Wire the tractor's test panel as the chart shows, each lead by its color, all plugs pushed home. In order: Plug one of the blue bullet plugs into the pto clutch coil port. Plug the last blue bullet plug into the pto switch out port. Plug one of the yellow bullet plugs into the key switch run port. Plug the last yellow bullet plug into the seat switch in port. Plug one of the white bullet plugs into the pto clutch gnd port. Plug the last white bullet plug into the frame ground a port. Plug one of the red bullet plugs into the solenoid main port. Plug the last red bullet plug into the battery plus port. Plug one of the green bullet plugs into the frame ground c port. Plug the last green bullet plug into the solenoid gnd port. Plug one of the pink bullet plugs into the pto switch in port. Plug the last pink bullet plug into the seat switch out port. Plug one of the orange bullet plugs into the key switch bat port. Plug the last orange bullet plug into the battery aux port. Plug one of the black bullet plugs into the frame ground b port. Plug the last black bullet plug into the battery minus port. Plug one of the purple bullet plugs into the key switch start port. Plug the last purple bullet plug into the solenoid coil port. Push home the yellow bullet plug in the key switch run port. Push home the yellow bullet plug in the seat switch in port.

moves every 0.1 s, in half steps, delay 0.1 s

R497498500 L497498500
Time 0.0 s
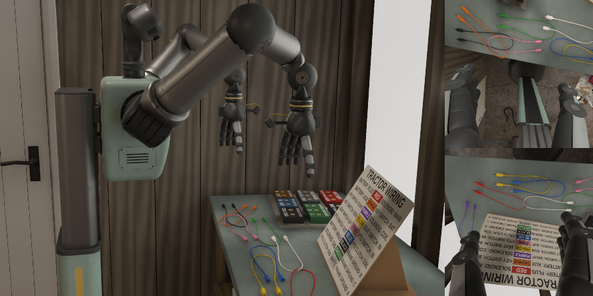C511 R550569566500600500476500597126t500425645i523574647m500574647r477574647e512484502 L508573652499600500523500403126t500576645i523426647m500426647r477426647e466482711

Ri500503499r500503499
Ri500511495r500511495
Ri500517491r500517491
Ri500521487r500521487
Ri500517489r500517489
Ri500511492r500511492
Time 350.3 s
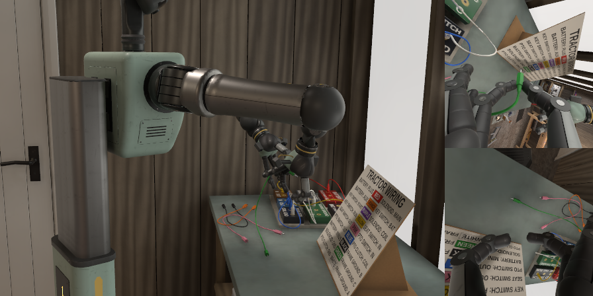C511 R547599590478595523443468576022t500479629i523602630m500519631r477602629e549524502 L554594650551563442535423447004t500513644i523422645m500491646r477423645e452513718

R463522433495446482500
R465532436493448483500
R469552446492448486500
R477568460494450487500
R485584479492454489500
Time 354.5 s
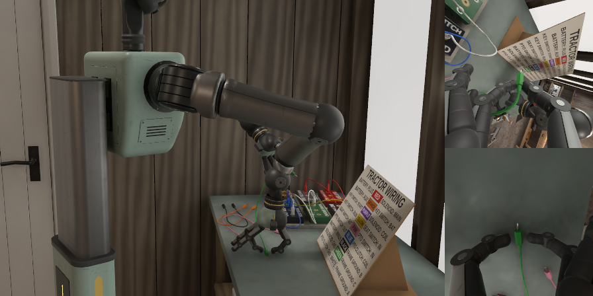C511 R535648602489599500401489498022t500480628i523603629m500519631r477602629e559539541 L554594651551563442535423447004t500513644i523422645m500491646r477423645e452513718

hold
hold
Rt500500501m500498500
Rt500503501m500495500
Rm500495500
R494502499t500503501m500495500
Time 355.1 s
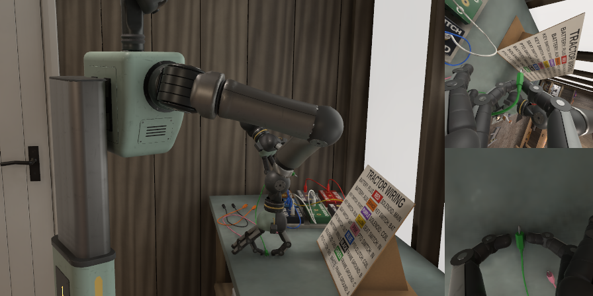C511 R535648602489599500401489498016t500482628i523603629m500516631r477602629e559539540 L554594651551563442535423447004t500513644i523422645m500491646r477423645e452513718

Rt500503501m500495500
Rm500495500
Rt500503501
Rt500503501m500499500
Rt500499500i500499501m500497498r500499500
Rt500501499i500495504m500494496r500496504
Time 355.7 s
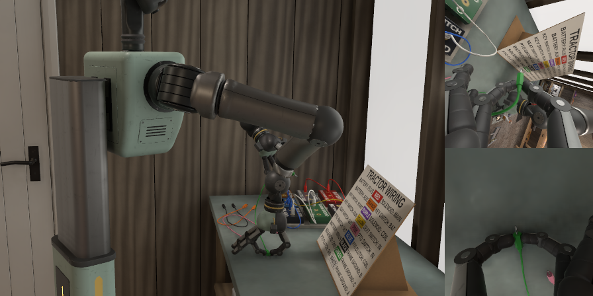C511 R535648602489599500401489498009t500485628i523603629m500511631r477602630e559539541 L554594651551563442535423447004t500513644i523422645m500491646r477423645e452513718

R494498499i500494505r500494505
R496472498t500502500i500494505r500494505 L497494500
R497442500500498500500i500494505m500496499r500496504 L497488500
R502414499507490503500t500503499i500494505m500496499e508446470 L497480500
R504396495516478506500t500504499i500494504m500495499r500500499 L497476500
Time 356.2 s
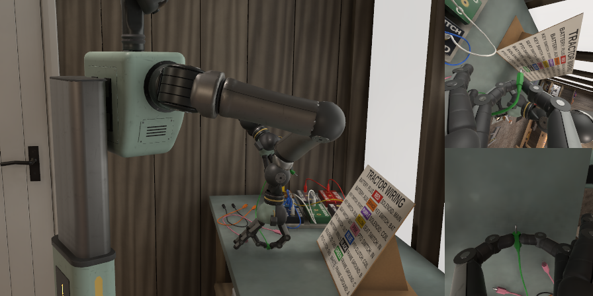C511 R535634602488599503401488492006t500485628i523594637m500508630r477595636e560533537 L554591651551563442535423447004t500513644i523422645m500491646r477423645e452512718

R514394488522470507500t500505498m500494497r500497502 L496474498
R523406481523466508500t500506498i500497502m500493497r500493504 L496476498
R533416477527464508500i500494503m500492496r500493504 L497478500
R539422475529462507500i500493504r500493504 L498478501
R545426474529462504500t500504497m500493496r500493504 L497478500
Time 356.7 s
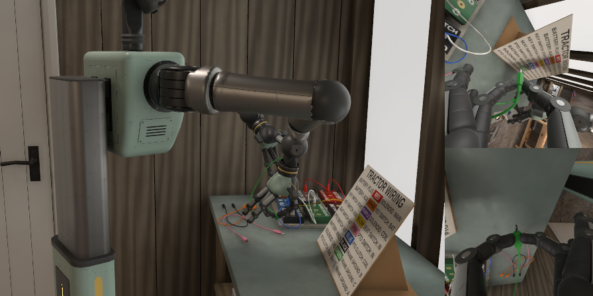C511 R543610596477595522410489457005t500486629i523585642m500509631r477586641e554521513 L554585651551563442535423447004t500513644i523422645m500491646r477423645e450509718

R548430471533462502500t500504498i500494503m500494497r500493504 L497476500
R549432468534462500500t500503498i500496502m500495498 L497476500
R549432468533464499500i500498501r500498501 L497476500
R550430467534466496500i500502499m500496498r500502499 L498476501
R552430466534466496500t500502498i500504498r500504498 L497478502
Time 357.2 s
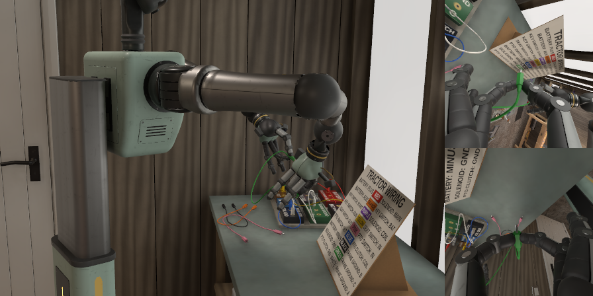C511 R557591588468585542430509429005t500486629i523582643m500509631r477582643e544518495 L554579650551563442535423447004t500513644i523422645m500491646r477423645e449506719

R555428467533470494500i500506497m500497498r500506497 L496478501
R553428468530474494500t500502499i500506496r500506496 L496478501
R542442473521482495500i500506496m500497499r500506497 L496480501
R527458483512488496500 L496486501
R513478494506494498500t500503498i500502499m500496498r500501499
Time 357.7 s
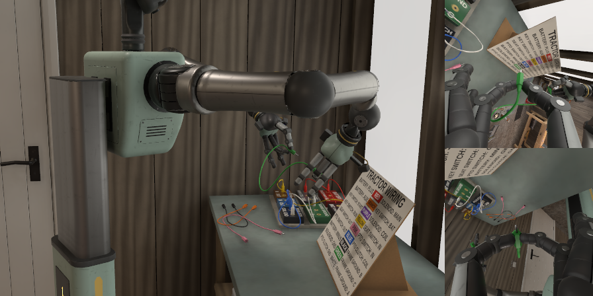C511 R568577581463577552444527422005t500486629i523589639m500509631r477590639e541516491 L554575650551563442535423447004t500513644i523422645m500491646r477423645e448503719

R502492499r500501499
Rm500497498 L498498501
Rt500502499r500501500
Rm500497499
Ri500501499r500499500
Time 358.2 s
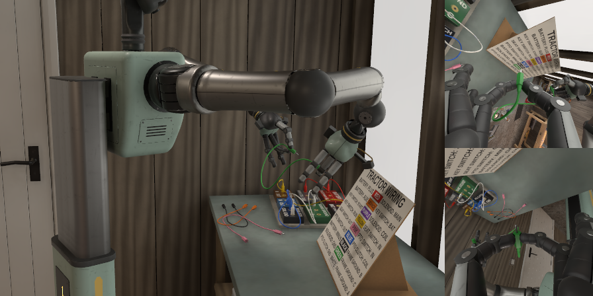C511 R569576581463576553445527421005t500486629i523590639m500509631r477591638e541516491 L554575650551563442535423447004t500513644i523422645m500491646r477423645e448503719

R496500501r500503498
R494500499
Rr500501499
Ri500501500r500502498
Ri500502499m500498499
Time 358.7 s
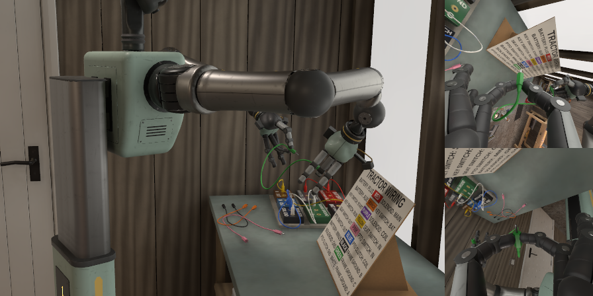C511 R569576581463576553444527421005t500486629i523592638m500509632r477593637e541516491 L554575650551563442535423447004t500513644i523422645m500491646r477423645e448503719

Rr500501499
Rt500501499i500502499 B500500498
Ri500502499 B500501491
Ri500502499r500501500 B500503482
Ri500502498 B500505472
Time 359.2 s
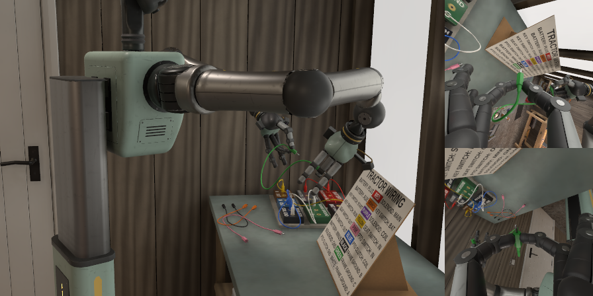C511 R568576577464576554442527423006t500485629i523595636m500509632r477594636e538516489 L556575648550563440534423446004t500513644i523422645m500491646r477423645e452503718

Rt500502499i500503498 B501507463
Rr500502498 B501508454
B501509447
B501510440
B501511434
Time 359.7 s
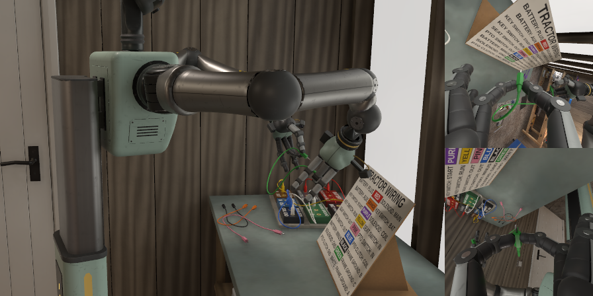C511 R563576556474576559430527434006t500485629i523596635m500509632r477594637e517516474 L563575627538563432523423441004t500513644i523422645m500491646r477423645e473503716

Ri500501499r500503497 L496498501 B501512427
B502513424
B502514420
B502514420
B502513420
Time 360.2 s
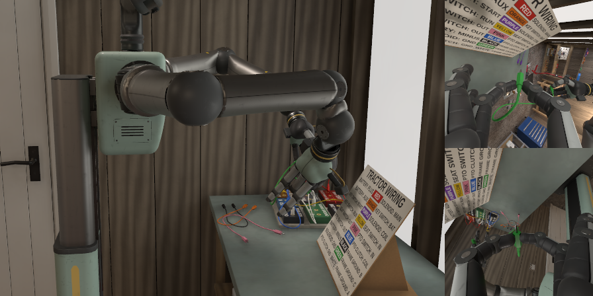C511 R545576525493576564414527458006t500485629i523594636m500509632r477592638e478516459 L566575593517563424505423437004t500513644i523422645m500491646r477423645e506503703

B502513421
B501513421
B501513425
B502512428
B502511435
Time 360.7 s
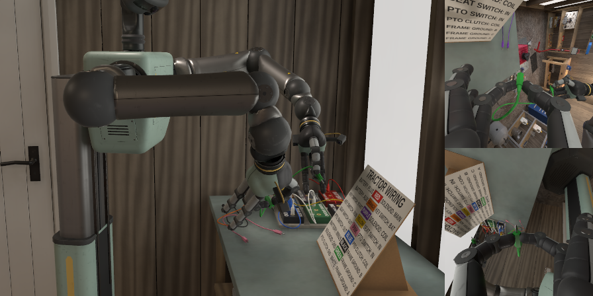C511 R517576497513576563405527487006t500485629i523594637m500509632r477592638e437516456 L558575556493563423485423438004t500513644i523422645m500491646r477423645e533503682

B501510441
B501509448
B501507456
B500506464
B500504474
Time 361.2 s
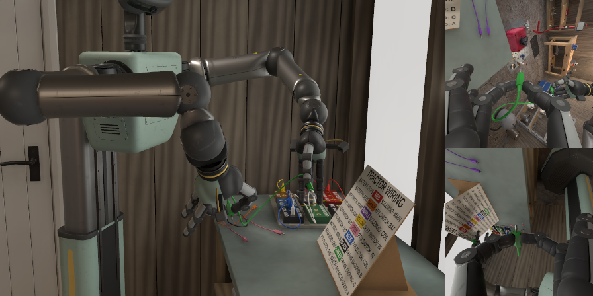C511 R500576487523576560404527502006t500485629i523594637m500509632r477592638e410516460 L550575539480563425476423441004t500513644i523422645m500491646r477423645e547503664

B500503483
B500501492
hold
hold
hold
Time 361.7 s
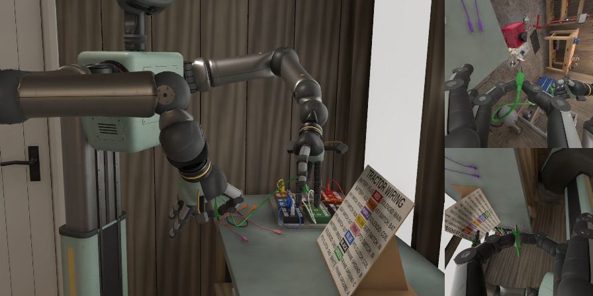C511 R497576486525576560404527505006t500485629i523594637m500509632r477592638e406516462 L548575535478563426474423442004t500513644i523422645m500491646r477423645e549503661

hold
hold
R509502523 L505502528503494505500
R518508543 L514508556507488510500
R529514565 L524514583509482516500
R536518580 L527518598512476521500
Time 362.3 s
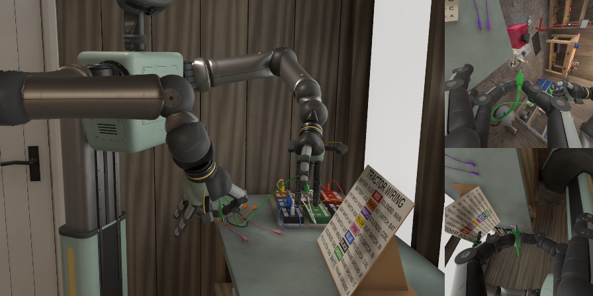C511 R501578493524577560404527505006t500485629i523594637m500509632r477592638e408516461 L551577545480565427484424437004t500513644i523422645m500491646r477423645e548504670

R538520586 L529518601516470523500
R536520583 L527518595517468525500e483498560
R537522581 L525518592516466526500e481498560
R537522581 L524516591517464527500
R536520583 L524516591517462527500
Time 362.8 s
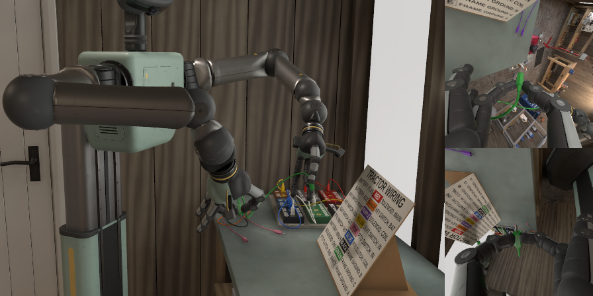C511 R511585515524577559404527505006t500485629i523594637m500509632r477592638e420519461 L559582571486571432523435427004t500513644i523422645m500491646r477423645e543504689

R536520583e561506504 L525516588516460526500
R538520583 L525516588516458526500
R538520583 L523516586516458526500
R536522580 L521516583516458526500
R536522580 L523514582516456526500
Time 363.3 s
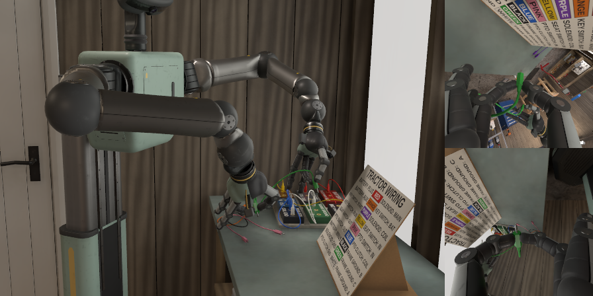C511 R522591538524577559404526504006t500485629i523594637m500509632r477592638e438522463 L566587595493578438564456437004t500513644i523422645m500491646r477423645e536507704

R536520580 L522514580514456524500
R537520581e574516526 L523514582513454522500e477502533
R537520581e575514531 L521516583513452522500e477502530
R536520580e574518536 L523514582510452522500e476506529
R536522580e572522540 L521516583509452520500
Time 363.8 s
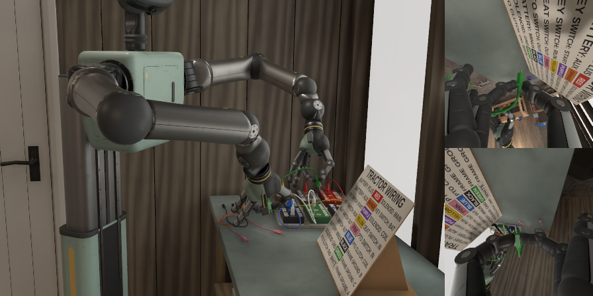C511 R533597560524577559404527504006t500485629i523594637m500509632r477592638e458527471 L573592617500584446593480469004t500513644i523422645m500491646r477423645e528509714

R534522581e570520544 L523514582510454518500
R536522580e569520550 L522514584510452518500
R537520577500502497500e563522551 L521516583508452519500
R535520578e560522555 L522516584507454517500
R535520578 L523516586506454515500
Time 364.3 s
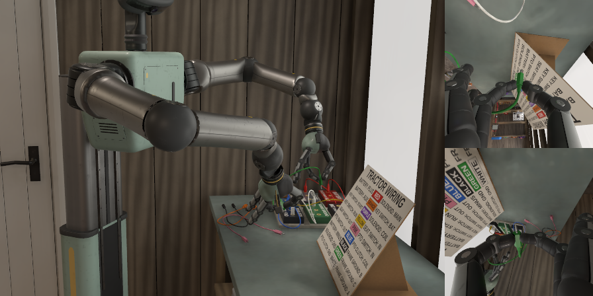C511 R545604584525577559404527505006t500485629i523594637m500509632r477592638e477532484 L581597643508589456599499516004t500513644i523422645m500491646r477423645e521512722

R536520580 L523516589506456513500
R535522578 L524520591505458511500
R537520577 L525530588505458511500
R535520575 L521546583504462509500
R527516559 L516574557502470506500
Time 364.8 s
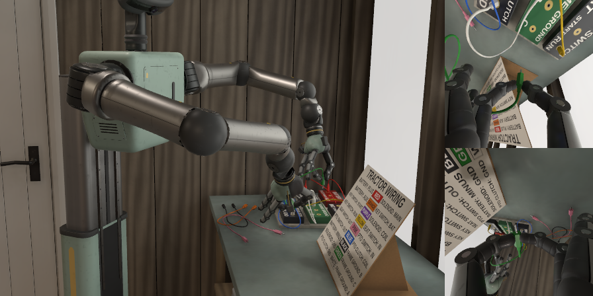C511 R555611605524577559404527505006t500485629i523594637m500509632r477592638e491538503 L588607667514592463585508552004t500513644i523422645m500491646r477423645e515516727

R516508537 L507594531501478504500
R506502515 L500584510
L497558500502498499500
R496498498 L497528495
L496506498
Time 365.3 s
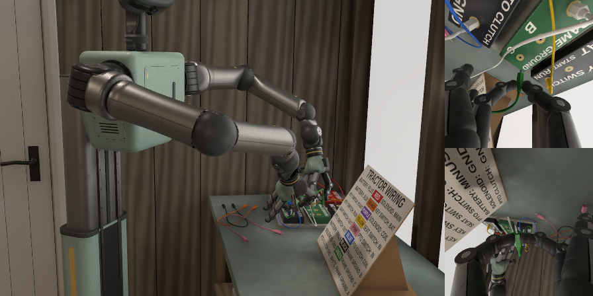C511 R557612608525577559404527505006t500485629i523594637m500509632r477592638e493539508 L589624669515592465581509558004t500513644i523422645m500491646r477423645e518519724

hold
hold
R497498500
hold
R497496495 L497496495
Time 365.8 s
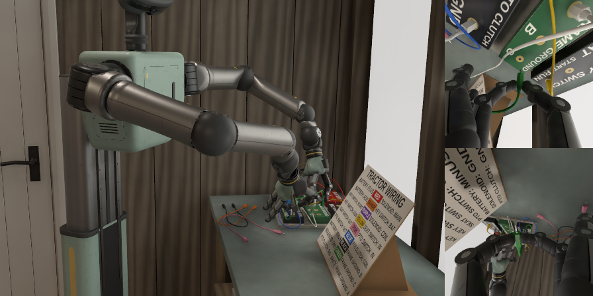C511 R557611609525577559404527505006t500485629i523594637m500509632r477592638e493539509 L589624669515592465581509558004t500513644i523422645m500491646r477423645e518519724

R495496493 L495496493
L497496495
hold
hold
L494502502503500500500
L491506504
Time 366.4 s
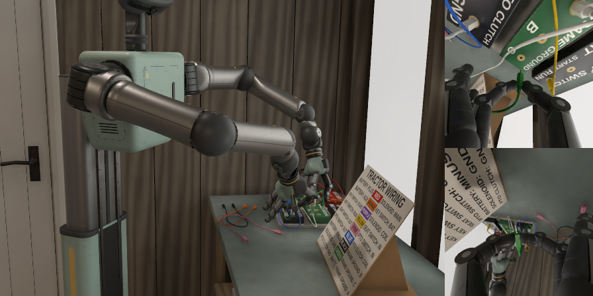C511 R557611608525577559404527505006t500485629i523594637m500509632r477592638e493539508 L589624669515592465581509558004t500513644i523422645m500491646r477423645e519519724

L486510505506500501500
L486512508508498501500
L489512505
L493510500503500500500
L496508501
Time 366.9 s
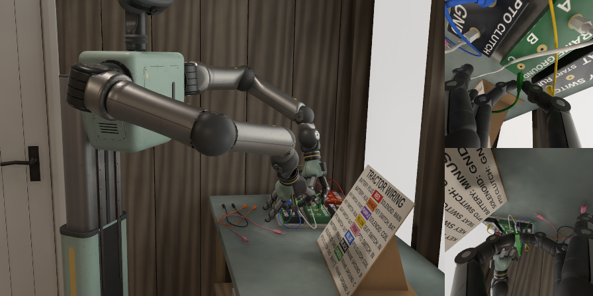C511 R557611608525577559404527505006t500485629i523594637m500509632r477592638e493539508 L586628670514594470581507559004t500513644i523422645m500491646r477423645e519520724

L497508500
L497508500
L497506500
hold
L497500500
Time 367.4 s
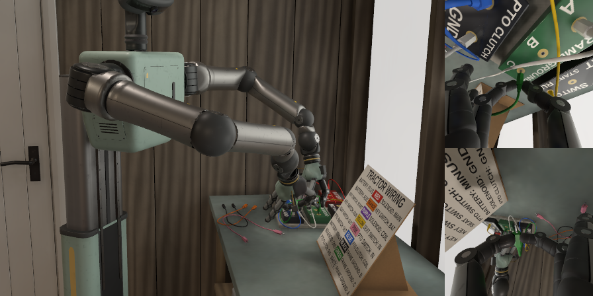C511 R557611608525577559404527505006t500485629i523594637m500509632r477592638e493539508 L586630670514594470581507559004t500513644i523422645m500491646r477423645e520520723

L497500500
hold
hold
L497506500
L496512498503500500500
L496518498
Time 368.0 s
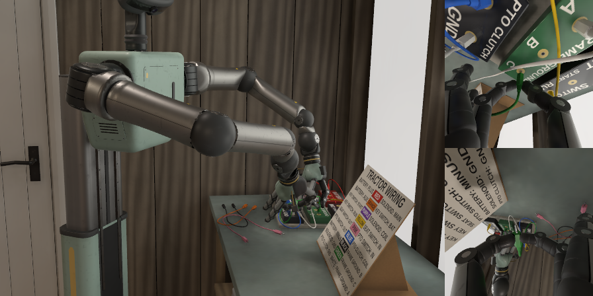C511 R557611608525577559404527505006t500485629i523594637m500509632r477592638e493539508 L586631670514594470581506559004t500513644i523422645m500491646r477423645e520521723

L499518498
L496518501
L494520502
hold
hold
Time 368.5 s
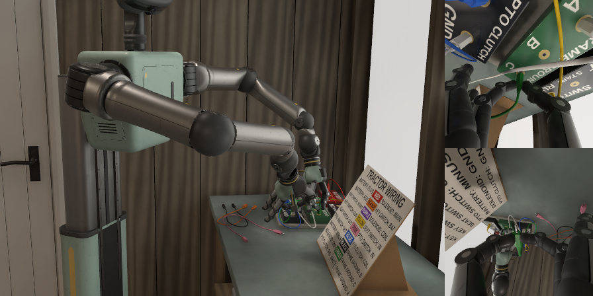C511 R557611608525576559404527505006t500485629i523594637m500509632r477592638e493539508 L587632670515594470581506559004t500512643i523422645m500491646r477423645e521521722

L494512502
L494506502
L494506502
L494506502
hold
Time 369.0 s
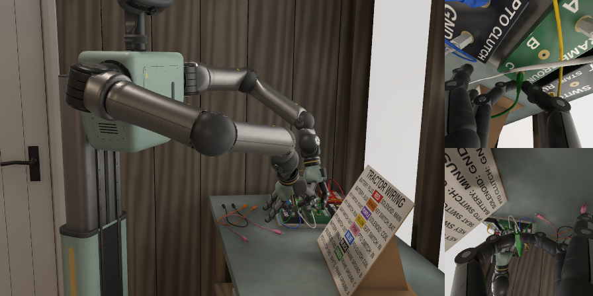C511 R557611608525577559404527505006t500485629i523594637m500509632r477592638e493539508 L586632670514594471581506559004t500512643i523422645m500491646r477423645e521521722

hold
Lm500538474
Lt500482491i500494497m500529482r500493497
Lt500495498i500485491m500510495r500483491
Lt500505501i500481489m500495500r500481489
Lt500507502i500484489m500493501r500484489
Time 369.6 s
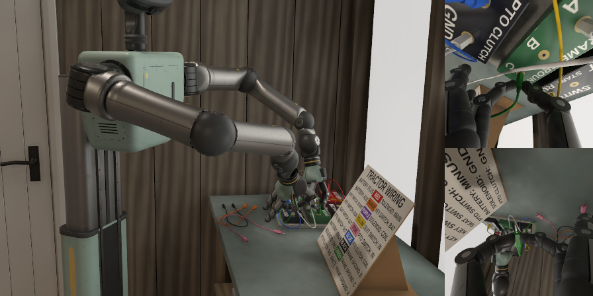C511 R557611608525576559404527505006t500485629i523594637m500509632r477592638e493539508 L586632670514594471581506559006t500513643i523413640m500489646r477412640e521521722

Lt500507501i500488491m500492501r500489491
Lt500505501i500495496m500495501
Lt500501500m500498500
Li500497497
Lm500501500
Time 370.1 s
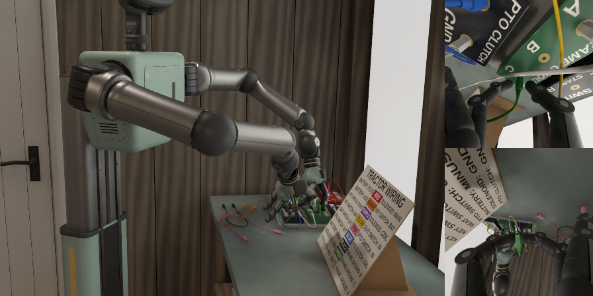C511 R557611608525577559404527505006t500485629i523594637m500509632r477592638e493539508 L586633670514595471581506559020t500519645i523399630m500482646r477398629e521521722

Li500499499
hold
hold
L496492501493500497500
L495486503488500496500
L495488503
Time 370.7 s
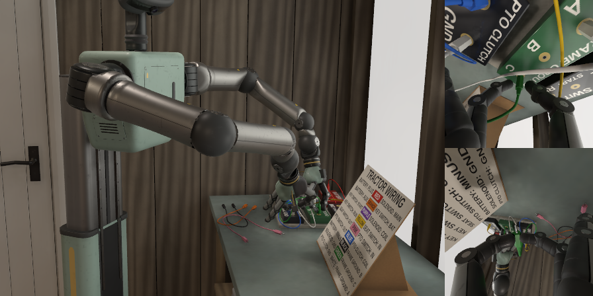C511 R557611608525576559404527505006t500485629i523594637m500509632r477592638e493539508 L586632670515594468581507559018t500519645i523397629m500483646r477398629e519521724

L496494501497500500500
hold
hold
hold
Lt500497500m500503500
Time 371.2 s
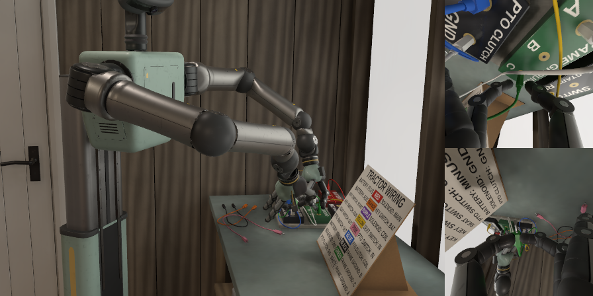C511 R557611608525577559404527505006t500485629i523594637m500509632r477592638e493539508 L586631670515593466581508558018t500519645i523397629m500483646r477398629e518521724

Lt500495500m500505500
L497496500
Lt500495500m500505500
Lt500495500m500505500
Lt500499500m500501500
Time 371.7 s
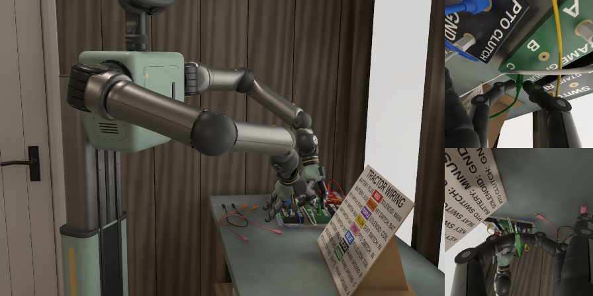C511 R557611608525577559404527505006t500485629i523594637m500509632r477592638e493539508 L586631671515593465581508558009t500514645i523397629m500488647r477398629e518521724

Lt500490496i500502502m500516493r500502502
Lt500479489i500506505m500531482r500505504
Lt500471483m500541471r500506505
Li500506505m500540472r500506505
Li500506505r500506505
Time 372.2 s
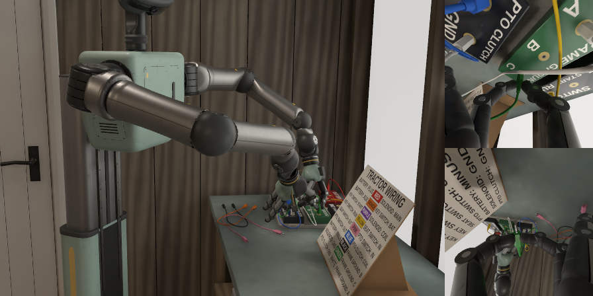C511 R557611608525577559404527505006t500485629i523594637m500509632r477592638e493539508 L586631671515593466581508558004t500512644i523402633m500490646r477402633e518521724

Lt500473485i500506505r500507505
Li500507505r500507504
Lr500507504
Lr500507504
L497500500i500502501r500507504
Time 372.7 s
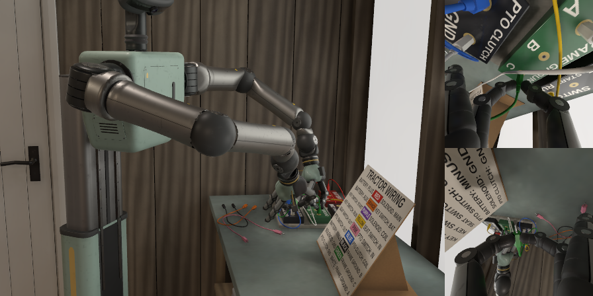C511 R557611608525577559404527505006t500485629i523594637m500509632r477592638e493539508 L586631671515593466581508558004t500512644i523411640m500490646r477413640e518521724

L498506497i500502501r500507504
L499510498i500503502r500507503
Li500503502
L497508502
L494508502i500501500r500501501
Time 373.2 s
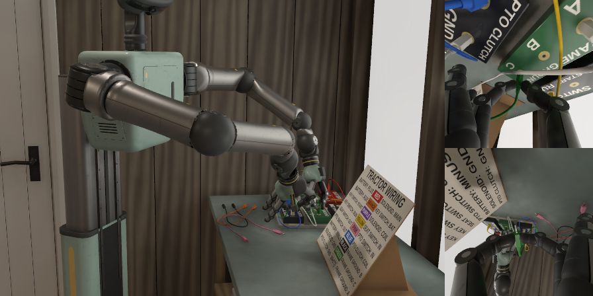C511 R557611608525576559404527505006t500485629i523594637m500509632r477592638e493539508 L586631670516592465581508558004t500511644i523414642m500490646r477422645e519522724

L493512500
L494522499
L496526501i500503501
hold
L494520502i500505502m500540473
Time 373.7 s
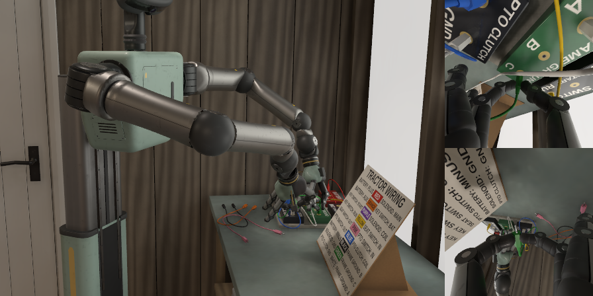C511 R556611608525576559404527505006t500485629i523594637m500509632r477592638e493539508 L586632670516592465581508558004t500511643i523417643m500489646r477422645e519522724

R502500499 L493510500i500505502
L493504500
hold
L493506500
hold
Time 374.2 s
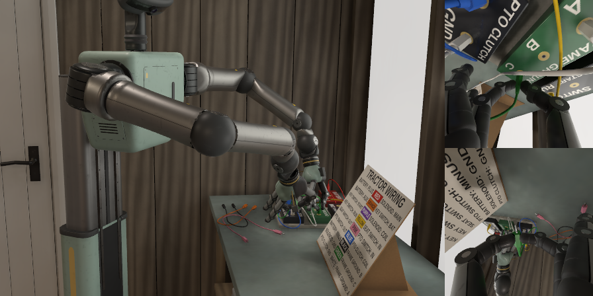C511 R557611608525577559404527505006t500485629i523594637m500509632r477592638e493539508 L586632670516592465581508558004t500511643i523422645m500489646r477422645e519522724

hold
Lt500477487i500498499m500538475r500498499
Lt500488494i500490495m500523488r500489494
Lt500503500i500485492m500502498r500486492
Lt500509501i500481488m500493500r500482489
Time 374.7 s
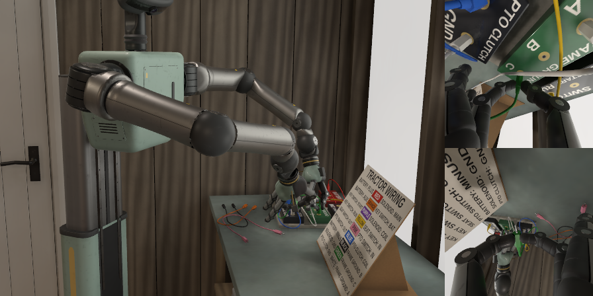C511 R557611608525577559404527505006t500485629i523594637m500509632r477592638e493539508 L586632670516592465581508558007t500513644i523411639m500488646r477412640e519522724

Lt500509501i500484489m500491500r500484489
Lt500508501i500489492m500491501r500489491
Lt500504501m500496501r500494495
Lt500501500m500500501
L497482500m500501500r500496497
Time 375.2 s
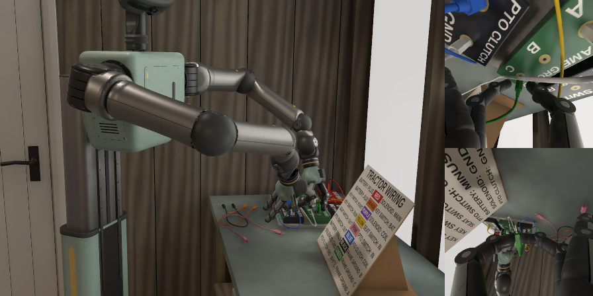C511 R557611608525577559404527505006t500485629i523594637m500509632r477592638e493539508 L586632670515593466581508558023t500521645i523398630m500481647r477399630e519522724

L497456500t500499500i500499499r500498498
L499440498501490502500
L496438498505468507500
L497444495507448510500r500497497
L497458495508438511500
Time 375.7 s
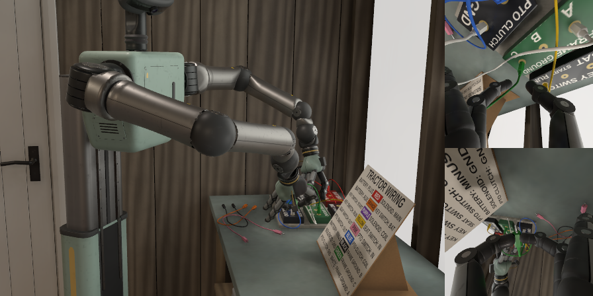C511 R557611608525577559404527505006t500485629i523594637m500509632r477592638e493539508 L586619671519594472566509575021t500520645i523399630m500481646r477399631e515519727

L497468495507432510500r500496496
L497472495507430507500
L497474495508430504500
L498474497507430503500
L497474495506428498500r500497497
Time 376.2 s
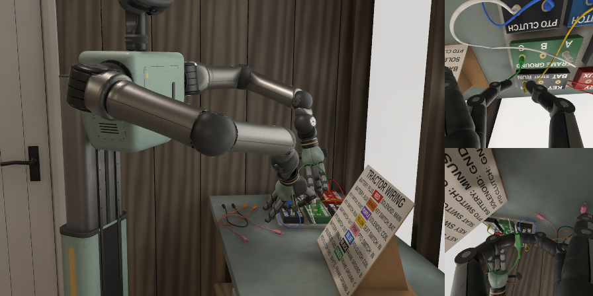C511 R557611608525577559404527505006t500485629i523594637m500509632r477592638e493539508 L586612670525597492507506600021t500520645i523399630m500481646r477399631e518518725

L497474495504428495500
Re503500505 L497484495504430492500e533490470
L498502497503430491500e540494463
L498522497502434486500
L496540498502438486500
